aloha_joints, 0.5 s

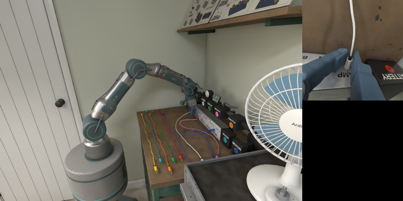R joints -13 38 81 16 46 4, 694 207 35, 21 25 -94, -1 97 26, 12. Torso joints 59. Base. Camera 268 -860 568, 11 93 -35, 99 -14 -7
[-0.230, 0.664, 1.421, 0.280, 0.806, 0.076, 0.13, 0.059, 0.000, 0.000, 0.000]

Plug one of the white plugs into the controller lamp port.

[-0.229, 0.665, 1.417, 0.283, 0.814, 0.075, 0.30, 0.059, 0.000, 0.000, 0.000]
